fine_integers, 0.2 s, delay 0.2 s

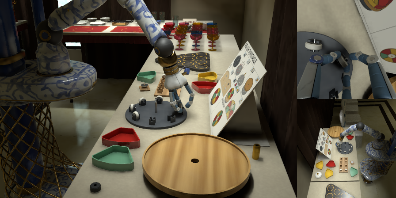R 640 -90 44, 31 0 -95, 47 -87 16, 27, tips 0 -25 146, 14 8 143, -20 13 146. Base. Camera 715 -1252 574, -17 90 -39, 98 17 -2
63991,-8965,4439,29220,7718,4605,2715,0,-2468,14622,1408,791,14272,-2035,1253,14641,0,0,0

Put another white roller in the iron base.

63937,-8975,3257,29215,7717,4616,1206,0,-1968,14422,1441,802,14261,-1635,653,14441,-3,3,0
